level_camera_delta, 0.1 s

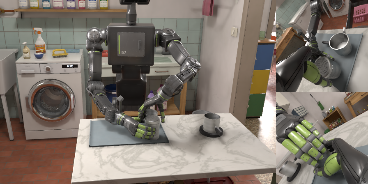R 77 620 1220, 98 19 10, 10 0 -99, 66, tips 15 7 124, 21 88 126, 4 89 126, -12 89 122, -27 87 109. L 82 576 1223, 1 100 -1, 87 -2 -50, 88, tips 15 5 124, 21 -98 125, 4 -98 125, -13 -98 121, -28 -98 105. Base. Camera 683, 1 34 94, 100 -2 0

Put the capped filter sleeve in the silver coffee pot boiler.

R501500500500500500485t501536493i499483499m500487498r500494500 L499499502500445501499t500499500i500500500m500501500r500500500l500501502 B500500500
